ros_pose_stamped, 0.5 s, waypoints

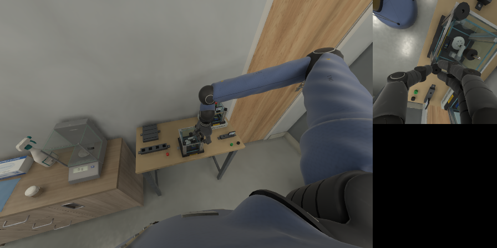R 576 -250 165, 9 -4 -99, 95 31 8, 11, tips 0 -17 175, 15 16 177, -15 17 178. Base. Head -14 48. Camera 133 -26 858, 65 -16 -75, -25 -97 0
pose: {position: {x: 0.5762, y: -0.2499, z: 0.1652}, orientation: {x: 0.589, y: 0.806, z: 0.011, w: 0.051}}
gripper: {position: 0.0112}
thumb: {thumb_x: 0.0000, thumb_y: -0.0173, thumb_z: 0.1755}
index: {index_x: 0.0152, index_y: 0.0160, index_z: 0.1775}
middle: {middle_x: -0.0152, middle_y: 0.0169, middle_z: 0.1777}
base: {forward: 0.0000, left: 0.0000, turn_left: 0.000}
head: {pan: -0.250, tilt: 0.838}

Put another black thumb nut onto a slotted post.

pose: {position: {x: 0.5782, y: -0.2504, z: 0.1672}, orientation: {x: 0.438, y: 0.899, z: 0.025, w: 0.021}}
gripper: {position: 0.0174}
thumb: {thumb_x: 0.0000, thumb_y: -0.0212, thumb_z: 0.1758}
index: {index_x: 0.0152, index_y: 0.0195, index_z: 0.1775}
middle: {middle_x: -0.0152, middle_y: 0.0206, middle_z: 0.1778}
base: {forward: -0.0002, left: 0.0001, turn_left: 0.001}
head: {pan: -0.249, tilt: 0.838}
